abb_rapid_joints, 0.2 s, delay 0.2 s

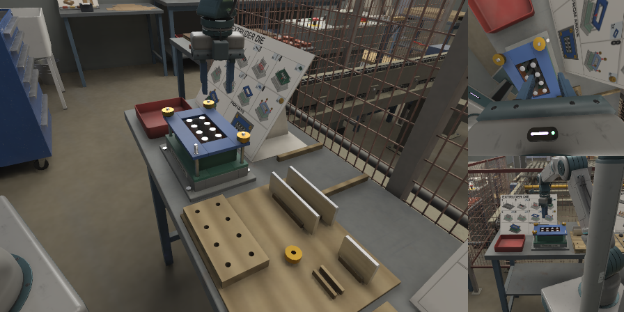R joints -11 29 -12 85 7 68 124, 608 32 180, -1 1 -100, 81 -59 -1, 47. Torso joints 505. Base. Camera 143 -404 427, 64 51 -57, 64 -76 3
MoveAbsJ [-11.4,28.6,-11.9,84.7,6.7,67.7,124.3], vmax, fine, tool0;
g_MoveTo 47.3;
Set_torso [505.0];
Set_base [0.0,0.0,0.0];

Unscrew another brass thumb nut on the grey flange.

MoveAbsJ [-18.5,35.4,-15.9,79.3,10.5,66.8,151.2], vmax, fine, tool0;
g_MoveTo 46.3;
Set_base [0.1,0.0,0.0];
